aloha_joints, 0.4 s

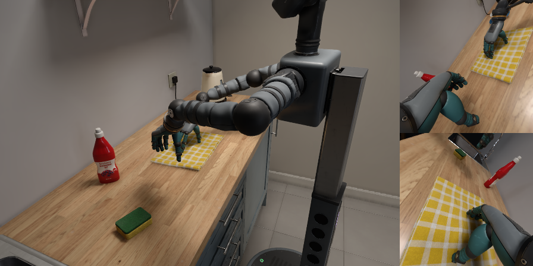R joints 70 5 -92 52 103 -44 -46, 493 98 15, 0 2 -100, 16 99 2, 96, tips 15 -10 123, 21 106 124, 4 107 125, -13 107 122, -28 104 102. L joints 65 102 -76 117 93 -42 -5, 371 358 150, 0 0 -100, -95 33 0, 80, tips 15 1 124, 21 -94 125, 4 -95 125, -13 -95 122, -27 -94 108. Torso joints 845. Camera -202 962 639, 53 -72 -45, -82 -58 -4
[1.142, 1.783, -1.322, 2.047, 1.619, -0.732, -0.083, 0.83, 0.015, 0.001, 0.124, 0.021, -0.094, 0.125, 0.004, -0.095, 0.125, -0.013, -0.095, 0.122, -0.027, -0.094, 0.108, 1.213, 0.082, -1.599, 0.904, 1.802, -0.773, -0.810, 1.00, 0.015, -0.010, 0.123, 0.021, 0.106, 0.124, 0.004, 0.107, 0.125, -0.013, 0.107, 0.122, -0.028, 0.104, 0.102, 0.845]

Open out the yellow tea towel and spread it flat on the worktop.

[1.137, 1.756, -1.306, 2.076, 1.559, -0.744, -0.002, 0.69, 0.015, -0.008, 0.124, 0.021, -0.084, 0.125, 0.004, -0.086, 0.125, -0.013, -0.087, 0.122, -0.027, -0.085, 0.110, 1.236, 0.102, -1.596, 0.948, 1.795, -0.788, -0.780, 0.85, 0.015, 0.005, 0.125, 0.021, 0.098, 0.125, 0.004, 0.097, 0.125, -0.013, 0.099, 0.122, -0.028, 0.098, 0.105, 0.845]
